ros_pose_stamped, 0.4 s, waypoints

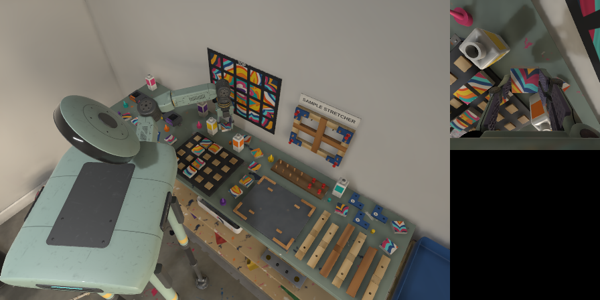R 678 -303 92, 1 0 -100, 30 -96 0, 49. Base. Camera -377 -422 1162, 63 8 -77, 7 -100 -4
pose: {position: {x: 0.6779, y: -0.3027, z: 0.0918}, orientation: {x: 0.989, y: 0.149, z: 0.002, w: 0.002}}
gripper: {position: 0.0491}
base: {forward: 0.0000, left: 0.0000, turn_left: 0.000}

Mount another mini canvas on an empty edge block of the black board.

pose: {position: {x: 0.6410, y: -0.2995, z: 0.1208}, orientation: {x: 1.000, y: -0.007, z: -0.002, w: 0.000}}
gripper: {position: 0.0414}
